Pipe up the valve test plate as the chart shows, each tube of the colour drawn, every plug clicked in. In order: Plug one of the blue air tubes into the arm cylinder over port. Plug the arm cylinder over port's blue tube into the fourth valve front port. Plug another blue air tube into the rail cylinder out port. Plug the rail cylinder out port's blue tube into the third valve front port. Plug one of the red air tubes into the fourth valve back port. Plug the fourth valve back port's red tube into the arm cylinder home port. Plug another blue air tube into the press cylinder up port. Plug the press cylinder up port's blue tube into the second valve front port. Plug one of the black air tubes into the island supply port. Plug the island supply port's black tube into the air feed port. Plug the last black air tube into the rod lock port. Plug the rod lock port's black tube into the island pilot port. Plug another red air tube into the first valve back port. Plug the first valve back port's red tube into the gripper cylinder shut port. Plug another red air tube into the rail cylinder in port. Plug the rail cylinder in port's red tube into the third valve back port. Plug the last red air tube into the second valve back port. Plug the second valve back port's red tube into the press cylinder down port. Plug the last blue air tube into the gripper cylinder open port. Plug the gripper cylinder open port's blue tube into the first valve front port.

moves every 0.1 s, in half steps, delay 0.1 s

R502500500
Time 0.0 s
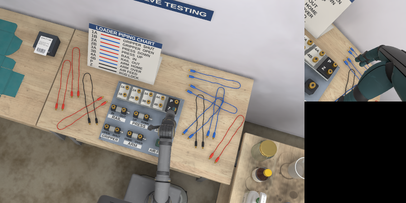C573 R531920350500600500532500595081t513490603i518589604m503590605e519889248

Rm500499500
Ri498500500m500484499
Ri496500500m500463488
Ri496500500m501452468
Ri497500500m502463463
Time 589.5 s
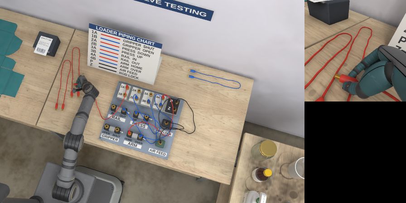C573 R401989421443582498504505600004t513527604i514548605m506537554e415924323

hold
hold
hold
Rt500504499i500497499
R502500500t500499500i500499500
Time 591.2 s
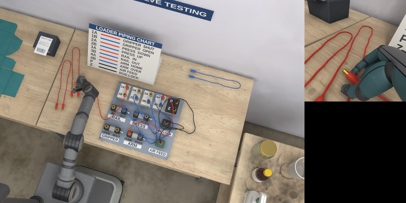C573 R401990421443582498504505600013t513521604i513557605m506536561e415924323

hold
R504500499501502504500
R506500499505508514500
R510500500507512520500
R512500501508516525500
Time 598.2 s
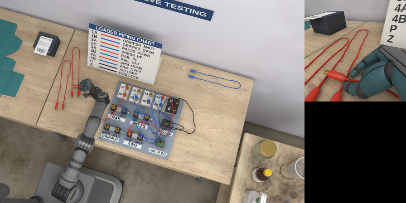C573 R406990417421562502503501600004t513527604i513551604m505537562e427930321

Rm500500497
Rt500497501i500503501m500500501
Rt500500501i500500501m500500502
Rt499496502i499505502
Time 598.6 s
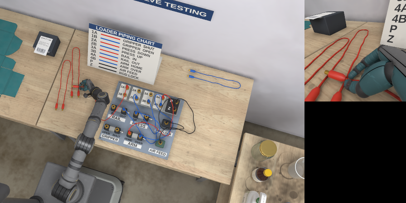C573 R406990417422562502503501600000t514530603i514547604m505537560e427930321

Rm500500501
Rm500500501
Rt500499500
R498500500
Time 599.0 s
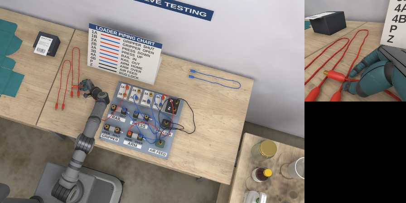C573 R406990417422562502503501600005t513526605i513552606m505537562e427930321

Rt500507500i500494500
Rt500506500
R500500500t500506500i501493500
Rt500507499i501493499
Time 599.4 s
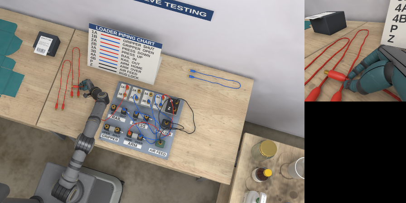C573 R405991417422562502503501600000t513531605i513548606m505537562e427930321

Ri501493499
Rt500507500i501493498
Rt500506499i501496499
Rt500508497i501491497m500500499
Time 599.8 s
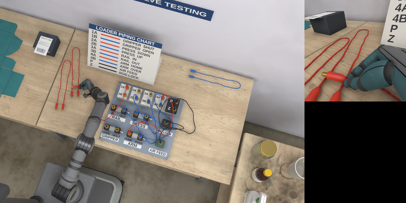C573 R405991417422562502503501600000t513533606i514545606m505537562e427930321

Rt501510496i502488496m500500497
Rt500510497i502489496
Rm500500497
Rm500500497
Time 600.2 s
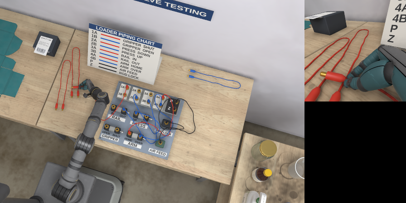C573 R405991417422562502503501600000t513532606i514545606m505537560e427930321

hold
hold
R500494498
R500486498
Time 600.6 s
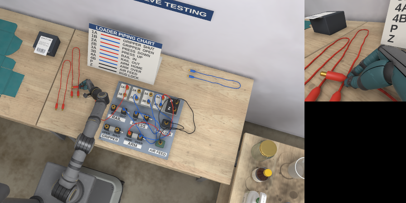C573 R405991417422562502503501600000t513533606i514546606m505537557e427930321

R500478498
R500474500
R500480500
hold
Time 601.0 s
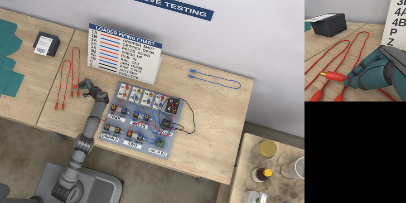C573 R405988417422562502503501600000t513533606i514546606m505537557e427928321

hold
hold
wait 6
R502474499
R502446499
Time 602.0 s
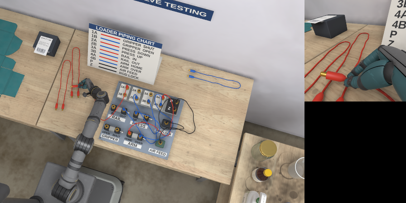C573 R405987417422562502503501600000t513533606i514546606m505537557e427928321

R502408499
R500382498500498498500
R506362493500492490500
R512352484501484480500
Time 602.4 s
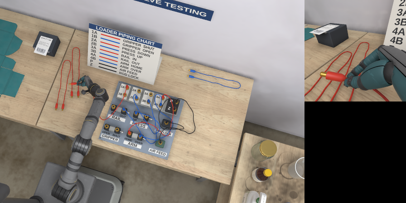C573 R405973417422562502503500600000t513533606i514546606m505537557e425923318

R531362466502472466500t500511497i502487496m500500499
R550382446505462454500i502486495
R572418423509454445500t500512496i502485495m500500498
R589448404512452441500t500513495i502484494m500500498
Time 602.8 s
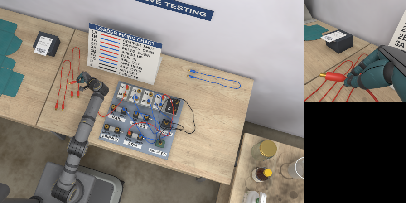C573 R411952412436576492487500599000t513534606i514546606m505537556e422916316

R600472392516450442500t500514495i502483494m500500498
R606486385517452445500m500501498
R608494382521452445500e498442432
R608498382525452448500t498516495
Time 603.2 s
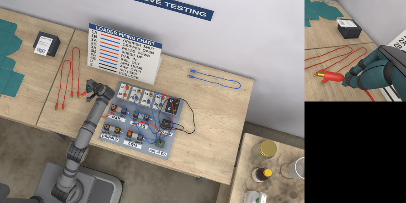C573 R425948397462592487465499594000t516532606i518544606m505537554e423909308

R607500380529452449500m500500499
R607500380532452452500
R605500379536450453500
R602502383538450454500
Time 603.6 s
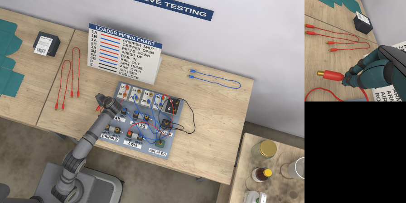C573 R445947376495600498439499579000t517533606i519545606m505538553e422900296

R591512394541450456500
R579526410542452461500
R554558437536462472500
R534586463523474481500t497512496i497488495
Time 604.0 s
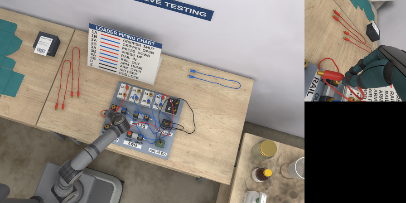C573 R460949360516596523420499559000t517533606i519545606m505537553e420894284

R514596485513486491500t496509497i496490496m500500501
R505582495t497509497m500500502
R502552499m500500503
R500526500
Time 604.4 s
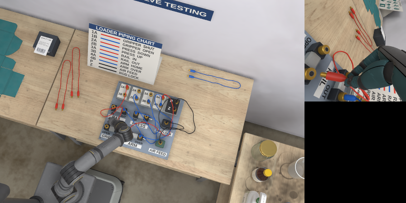C573 R463963357519593532415499552000t513534606i513546606m505537554e422895283

Rm500500502
hold
hold
hold
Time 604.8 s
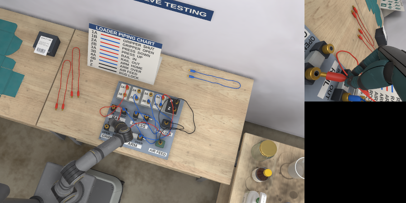C573 R463965357519593532415500552000t513534606i513546606m505537556e422895283

hold
R497498495510500492500
R493498488520500486500
R490498483529502480500
R490500481529502480500
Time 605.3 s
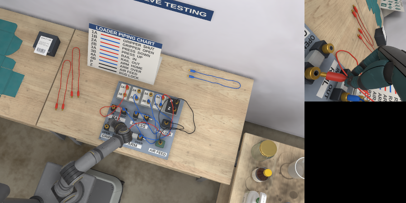C573 R463965357522591536415500552000t513534606i513546606m505537556e421894282

R493500486522500487500
R498500493512500493500
hold
hold
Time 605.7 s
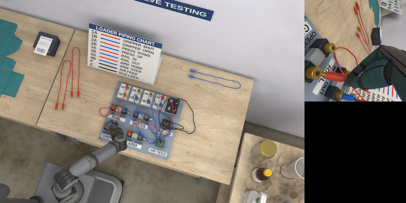C573 R462965355530583547415500553000t513534606i513546606m505537556e416892277

R500500500
hold
R500502500
R500506502
R500510502m500499501
R498510501
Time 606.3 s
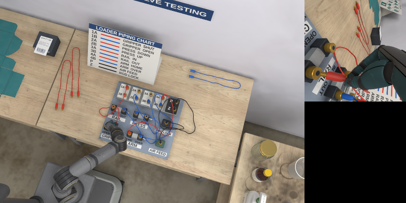C573 R462965355530583548415500553000t513534606i513546606m505537556e416892277

R500510502
R500510502
R500510500
hold
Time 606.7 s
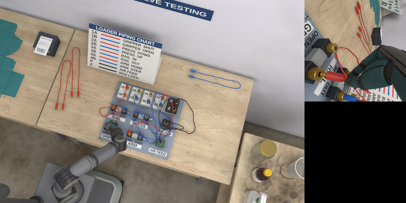C573 R462967355530583548415500553000t513534606i513546606m505536557e416892278

R500504498
hold
hold
R501502494
